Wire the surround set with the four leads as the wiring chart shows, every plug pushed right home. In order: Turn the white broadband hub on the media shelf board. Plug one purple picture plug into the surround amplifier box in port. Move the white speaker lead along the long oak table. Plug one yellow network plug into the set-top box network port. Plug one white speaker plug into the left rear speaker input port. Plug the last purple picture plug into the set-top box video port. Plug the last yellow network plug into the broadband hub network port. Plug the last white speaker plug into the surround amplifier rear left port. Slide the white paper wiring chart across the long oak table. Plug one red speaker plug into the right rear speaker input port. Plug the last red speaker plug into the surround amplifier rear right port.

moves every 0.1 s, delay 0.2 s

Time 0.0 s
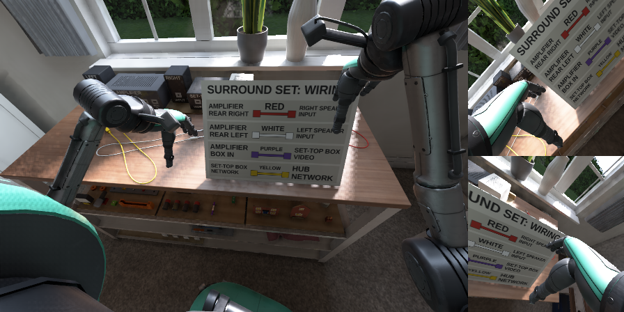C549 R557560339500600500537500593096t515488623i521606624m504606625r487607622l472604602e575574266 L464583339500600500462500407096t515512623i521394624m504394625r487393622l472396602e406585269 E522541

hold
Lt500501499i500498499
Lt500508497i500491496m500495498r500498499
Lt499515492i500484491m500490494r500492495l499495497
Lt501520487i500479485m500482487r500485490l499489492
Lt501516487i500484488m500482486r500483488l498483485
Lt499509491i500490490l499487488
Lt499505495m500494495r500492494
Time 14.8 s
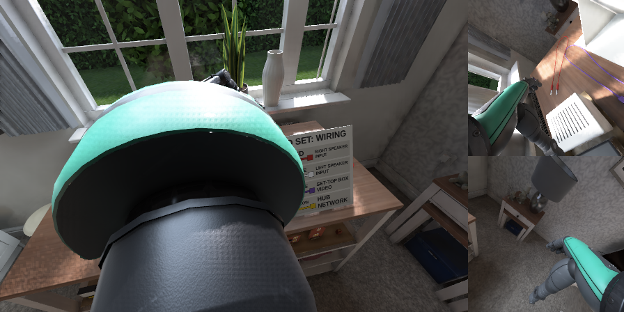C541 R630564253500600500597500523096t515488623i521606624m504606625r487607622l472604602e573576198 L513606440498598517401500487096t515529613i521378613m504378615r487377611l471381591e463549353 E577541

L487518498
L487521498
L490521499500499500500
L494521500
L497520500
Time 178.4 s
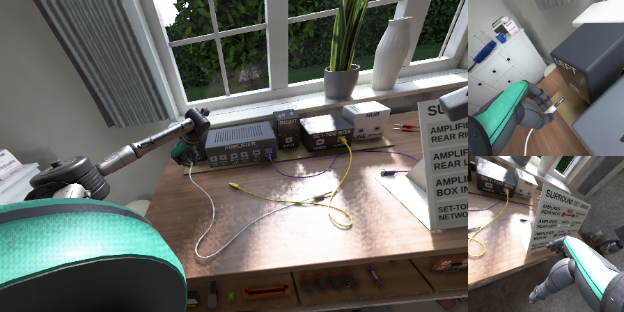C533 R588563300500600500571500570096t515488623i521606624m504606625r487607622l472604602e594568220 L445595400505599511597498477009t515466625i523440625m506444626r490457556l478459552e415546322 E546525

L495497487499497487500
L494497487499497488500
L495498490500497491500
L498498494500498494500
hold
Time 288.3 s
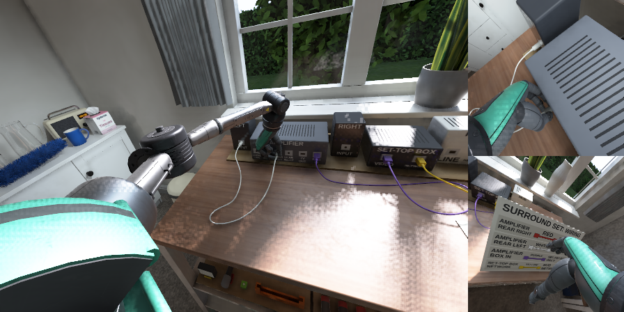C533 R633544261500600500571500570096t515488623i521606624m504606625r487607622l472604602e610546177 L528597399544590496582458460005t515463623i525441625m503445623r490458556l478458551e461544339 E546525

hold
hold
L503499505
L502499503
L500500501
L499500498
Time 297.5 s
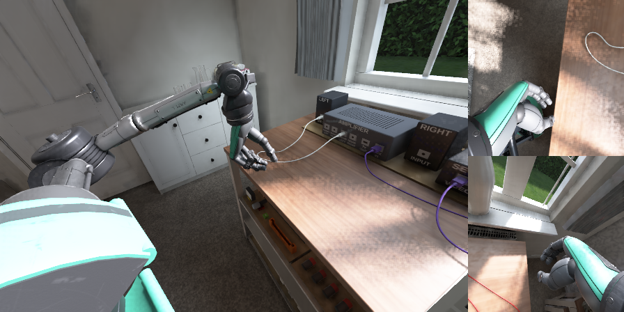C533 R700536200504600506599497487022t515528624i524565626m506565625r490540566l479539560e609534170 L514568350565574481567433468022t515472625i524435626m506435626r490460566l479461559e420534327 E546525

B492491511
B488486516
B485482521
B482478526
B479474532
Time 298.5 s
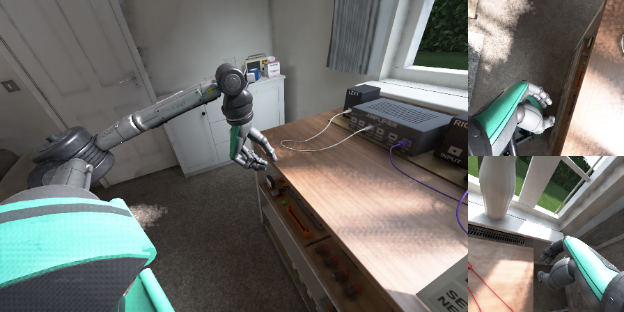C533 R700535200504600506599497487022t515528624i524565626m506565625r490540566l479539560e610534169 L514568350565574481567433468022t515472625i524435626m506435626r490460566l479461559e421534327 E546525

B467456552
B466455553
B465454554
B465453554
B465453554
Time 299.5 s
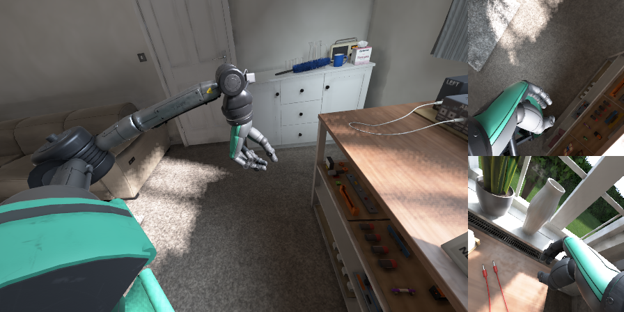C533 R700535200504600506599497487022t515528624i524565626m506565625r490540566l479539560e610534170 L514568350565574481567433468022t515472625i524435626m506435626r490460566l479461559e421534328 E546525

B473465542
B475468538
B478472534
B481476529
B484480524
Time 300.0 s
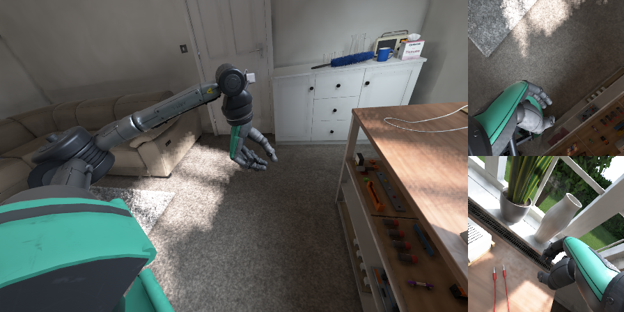C533 R700535200504600507599497487022t515528624i524565626m506565625r490540566l479539560e609534170 L514568350565574481567433468022t515472625i524435626m506435626r490460566l479461559e421534328 E546525

B487484519
B490489513
B494493508
hold
hold
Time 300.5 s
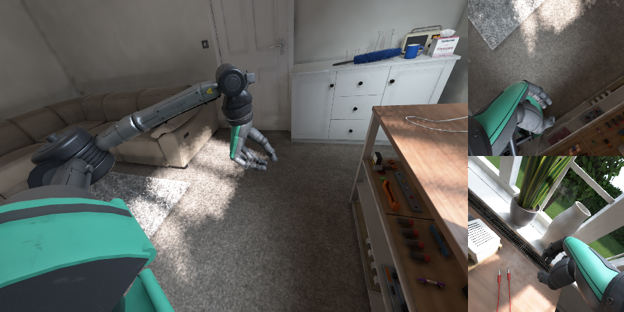C533 R700535200504600507599497487022t515528624i524565626m506565625r490540566l479539560e609534170 L514568350565574481567433468022t515472625i524435626m506435626r490460566l479461559e421534328 E546525

hold
hold
hold
E497500
E483499
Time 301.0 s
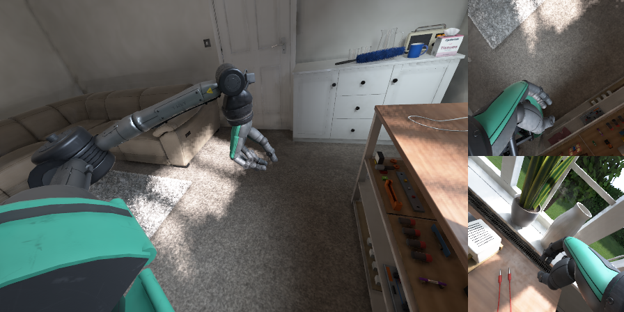C533 R700535200504600506599497487022t515528624i524565626m506565625r490540566l479539560e609534169 L514568350565574481567433468022t515472625i524435626m506435626r490460566l479461559e421534327 E546525

E458499
E426498
E395497
E369497
E350496
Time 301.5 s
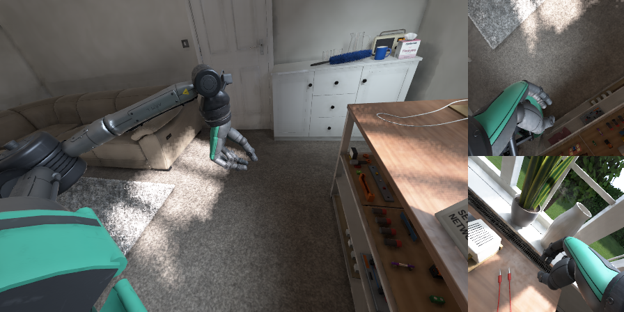C535 R702535227503600507600497501022t515528624i524565626m506565625r490540566l479539560e617534185 L497568351567574490571433478022t515472625i524435626m506435626r490460566l479461559e408533315 E538525

E338496
E336496
E342496
E357496
E379497
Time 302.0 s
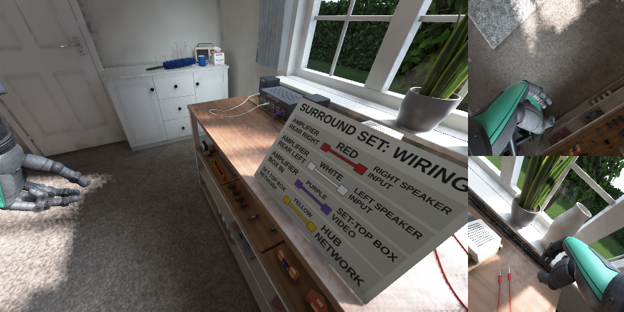C536 R650534365497600507572497569022t515528624i524565626m506565625r490540566l479539560e617533275 L416566313555574539567433533022t515472625i524435626m506435626r490460566l479461559e376532226 E493523

E408498
E441499
hold
hold
hold
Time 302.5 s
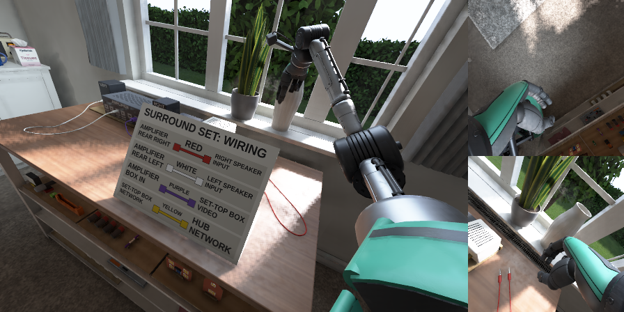C532 R542535425494600504518497598022t515528624i524565626m506565625r490540566l479539560e568534333 L384567246522574564535433566022t515472625i524435626m506435626r490460566l479461559e402533152 E457522

hold
hold
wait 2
R500503500e498505501 L500503500
R499511501e495514503 L500510500e498512502
R498519501499500499500e493524505 L499518501499500499500e497522502
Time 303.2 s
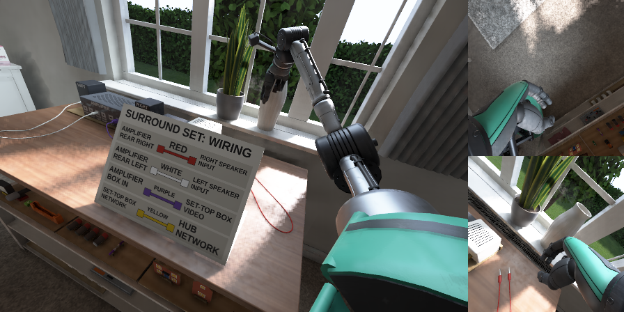C531 R537535426493600504515497599022t515528624i524565626m506565625r490540566l479539560e566534335 L383568243520574564533433566022t515472625i524435626m506435626r490460566l479461559e404534149 E455522

R498526501e493532506 L499525501e496527502
R498528502e495534506 L499526501e497526501
R499525501e496532506 L500525500e498524500
R501521499e496530506 L500522500e498523500
R501519499e495527506 L500519499e498522501
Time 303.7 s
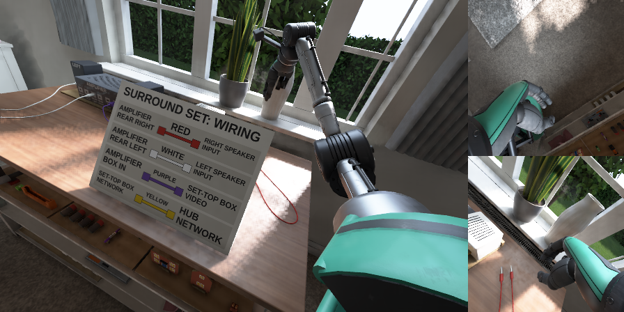C533 R542536423495600503516498599022t515528624i524565626m506565625r490540566l479539560e568536333 L387568240521574563533433567022t515472625i524435626m506435626r490460566l479461559e406533147 E455522

R500516500e496523506 L500515500e498519501
R500517500e496523506 L500517500e498518500
R500517500e496524506 L500517500e498519500
R500516500e495524507 L501517500e498518500
R501517500e495526507 L500517500e499518500
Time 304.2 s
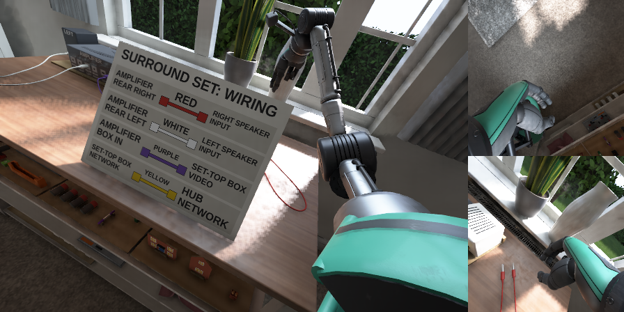C536 R548532417494600504517497598022t515528624i524565626m506565625r490540566l479539560e571537330 L391565236522574563534433566022t515472625i524435626m506435626r490460566l479461559e409530143 E455522

R501519499e494529508 L500519500e499518500
R501518499e493529508 L500519499e500517499
R501515499e492527508 L501515499e502514498
R501509498e491523509 L501509499501500501500e502513499
R502502497500500501500e492514507 L501502499e503506498
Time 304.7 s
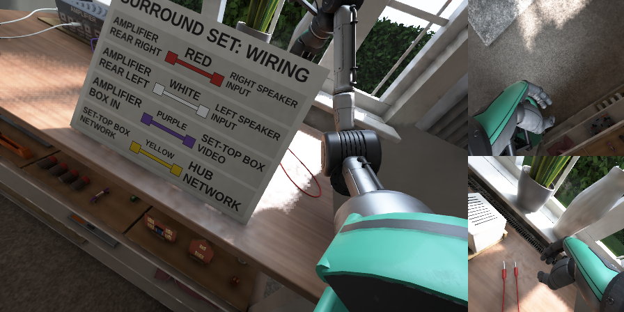C539 R558525409495600504519497598022t515528624i524565626m506565625r490540566l479539560e576536326 L397557232523574563535433566022t515472625i524435626m506435626r490460566l479461559e412523138 E455522

R501498498e495505503 L501498499
R502496499e499499499
Re500500499
hold
hold
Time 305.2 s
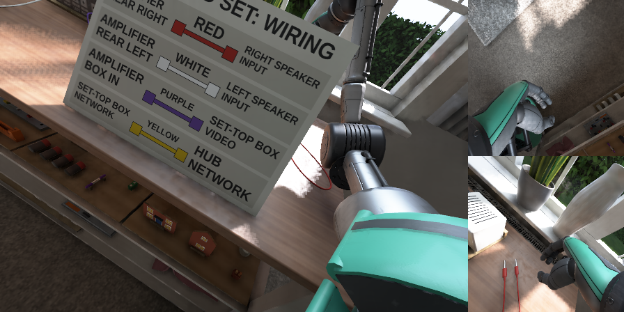C540 R561519406493600504520497598022t515528624i524565626m506565625r490540566l479539560e575534326 L399552230523574563536433565022t515472625i524435626m506435626r490460566l479461559e414518136 E455522

R499500500e490505502
R500499499501500500500e476510506
Re466511507
R499502500500500499500e463509506
Re460503505
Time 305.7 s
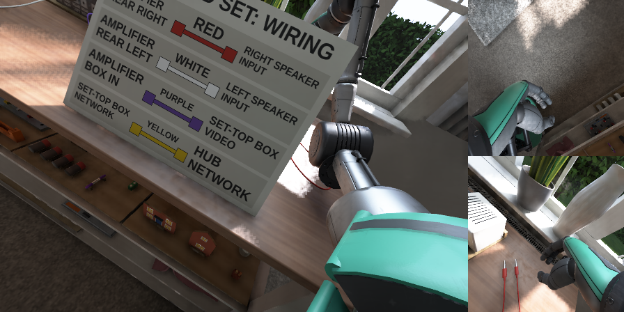C540 R561519406493600505520496598022t515528624i524565626m506565625r490540566l479539560e571536327 L399552230523574563536433565022t515472625i524435626m506435626r490460566l479461559e414518136 E455522

Re459500504
Re459495502
R499500500e460492500
Re461487498
Re462484496
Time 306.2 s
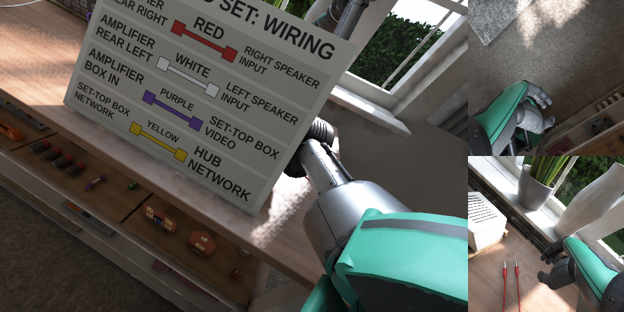C540 R561519406493600505520497598022t515528624i524565626m506565625r490540566l479539560e546536329 L399552230523574563536433565022t515472625i524435626m506435626r490460566l479461559e414518136 E455522

R499499500500500498500e463480494
R499498500e466476492
Re468473490
R500498499e471470488
Re475468487
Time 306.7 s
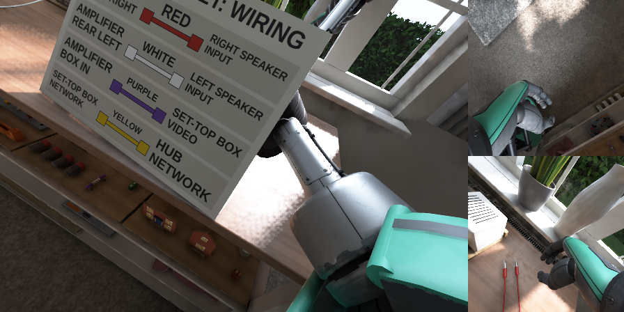C540 R561520406493600505520497598022t515528624i524565626m506565625r490540566l479539560e528525325 L399552230523574563536433565022t515472625i524435626m506435626r490460566l479461559e414518136 E455522

Re479464485
R500498500e485467486
Re492480491
hold
R500500500
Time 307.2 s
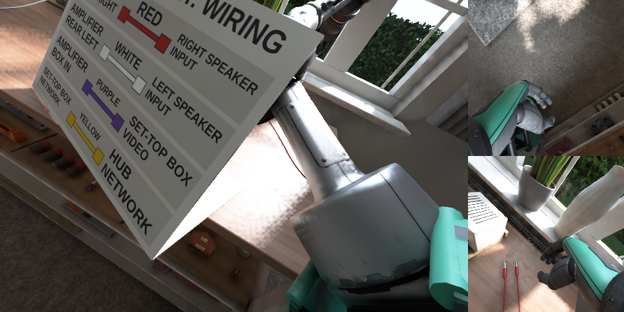C540 R561520407493600504520497598022t515528624i524565626m506565625r490540566l479539560e519511320 L398553231523574563536433565022t515472625i524435626m506435626r490460566l479461559e414519136 E455522

hold
hold
Re502509503
Re508522509
R501501500e514531513
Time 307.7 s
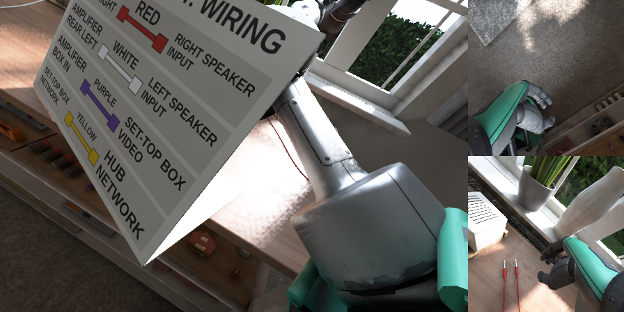C540 R561519406494600504520497598022t515528624i524565626m506565625r490540566l479539560e519511319 L399552230523574563536433565022t515472625i524435626m506435626r490460566l479461559e414518136 E455522

Re518531513
R500501500e521529512
Re524526511
R501501500e527524510
Re529521508
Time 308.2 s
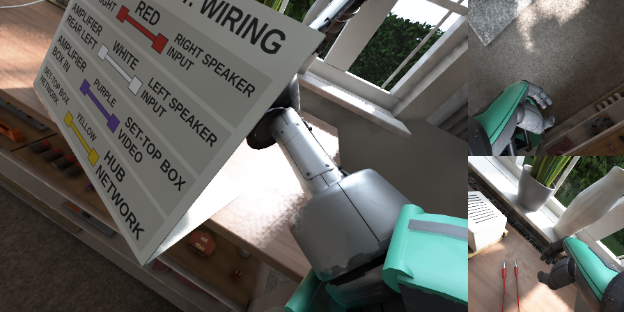C540 R561519406495600505520497598022t515528624i524565626m506565625r490540566l479539560e526523324 L399552230523574563536433565022t515472625i524435626m506435626r490460566l479461559e414518136 E455522

Re527517506
R501500499
hold
hold
hold
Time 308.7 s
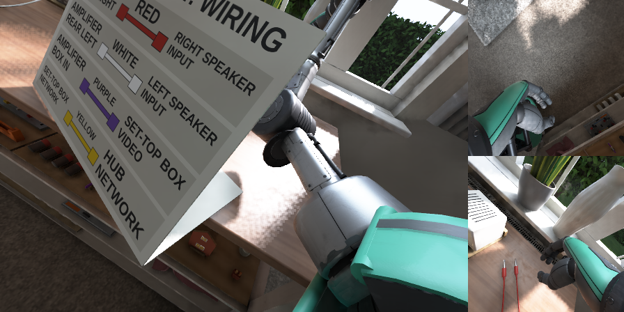C540 R561519406495600505520497598022t515528624i524565626m506565625r490540566l479539560e538533328 L399552230523574563536433565022t515472625i524435626m506435626r490460566l479461559e414518136 E455522

hold
R500499500 L500498500
R501495499e505496499 L500495500e501495499
R501489499500500501500e507490497 L501490499e502490498
R502484498e507484495 L501485498501500501500e501487498
R502483498e506481494 L501483499e500488499
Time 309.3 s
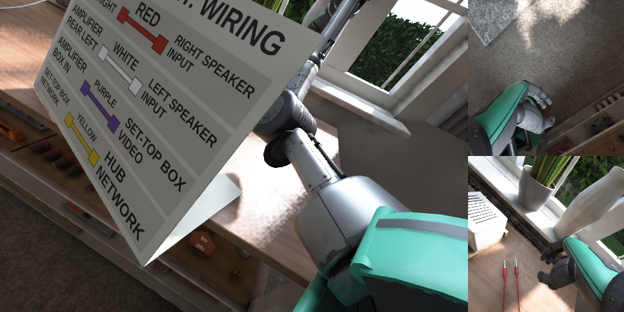C539 R560519407494600505520497598022t515528624i524565626m506565625r490540566l479539560e539533328 L398552231523574563536433565022t515472625i524435626m506435626r490460566l479461559e414519136 E455522

R501479499e506477493 L500480500e499487501
R500477500e506474493 L500478499e497490503
R500475500501500500500e507472493 L500475499500500500500e497492504
R501474499e507472492 L500474500e498490504
R501476499e506472492 L501476500e499488504
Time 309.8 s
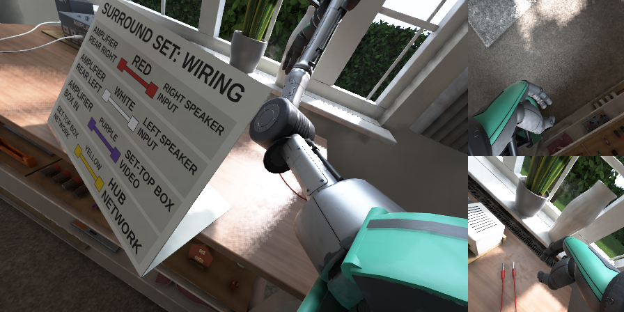C537 R554522412493600505518497598022t515528624i524565626m506565625r490540566l479539560e536536331 L394555233521573564535433565022t515472625i524435626m506435626r490460566l479461559e411526140 E455522

R500479499e506474492 L501479500e500487503
R500480500e506474492 L500481500e501485502
R500479500e506473492 L500479500e502484501
R500479500e506473492 L500479499e502483502
R500478500e506472493 L500478499e502482502
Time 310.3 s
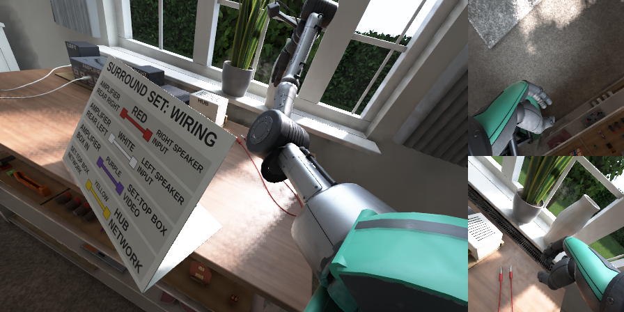C534 R546526419493600505517496599022t515528624i524565626m506565625r490540566l479539560e533538333 L389560238520573565534433565022t515472625i524435626m506435626r490460566l479461559e407537146 E455522

R500479500e506473493 L500480500e502482502
R500479500e506473493 L500479500e502482502
R500478500e506472493 L500477500e503481502
R500477499e506471493 L501476500e503480502
R500477500e506471494 L501477500e503479502
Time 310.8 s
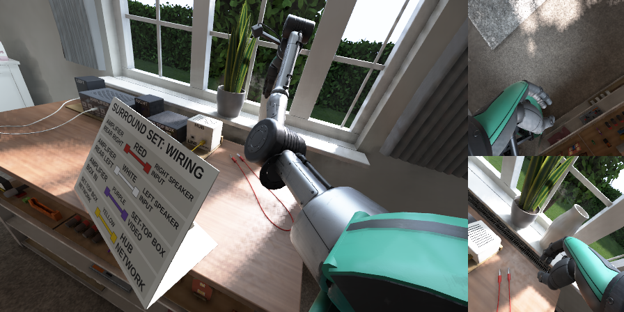C531 R538531425493600505516496599022t515528624i524565626m506565625r490540566l479539560e529539336 L384564242520573565534433566022t515472625i524435626m506435626r490460566l479461559e403544152 E455522

R500479500e506472494 L500480500e503480501
R500479500e506472494 L499479500e503480501
R500477500e506471494 L500478500e503479501
R500477500e507471495 L500477500e503478501
R500479500e506473495 L501479500e503478501
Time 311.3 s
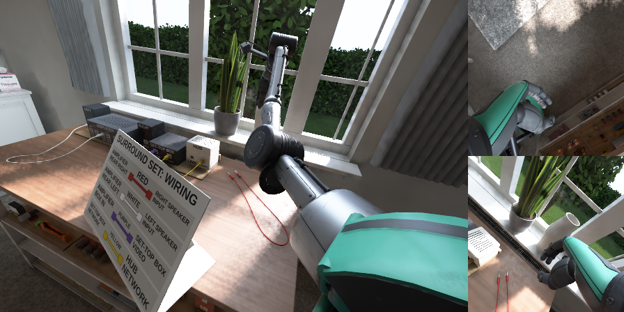C529 R532534431493600505515496599022t515528624i524565626m506565625r490540566l479539560e527539337 L379567246519573565533433566022t515472625i524435626m506435626r490460566l479461559e401548157 E455522

R500480500e505473495 L501479500e503478501
R499478500e506471495 L500478500e503478501
R499476500e507470496 L499476500e502477502
R500478500e506471496 L500478500e502478502
R500479500e505472496 L500479500e502478501
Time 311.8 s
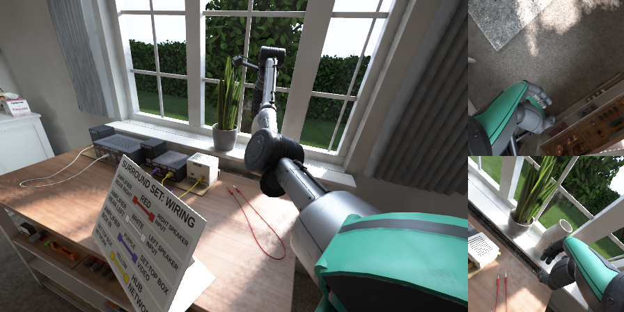C527 R527537435493600505514496599022t515528624i524565626m506565625r490540566l479539560e526538339 L374570250519573565533433566022t515472625i524435626m506435626r490460566l479461559e398551162 E455522

R499478500500500500500e505471496 L500478500500500499500e502477501
R500478500e506470496 L500477500e502477501
R500478500e506471497 L500478500e502477501
R500478500e505471497 L500479500499500500500e502476501
R500480500500500500500e505473497 L500480500e502476500
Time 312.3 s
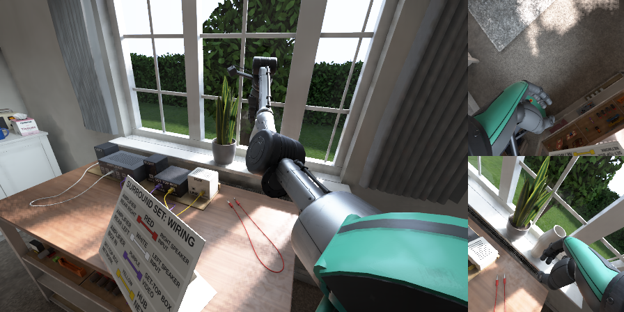C525 R523539439493600504514497599022t515528624i524565626m506565625r490540566l479539560e525536341 L371572254519573565532432566022t515472625i524435626m506435626r490460566l479461559e396553166 E455522

R499483500e504476497 L500482500e502477499
R499487500e504482498 L500487500e502482498
R500491501e503487499 L500491500e501488499
R501495501e502493500 L500495500e500494500
R500497500500500500500e500497500
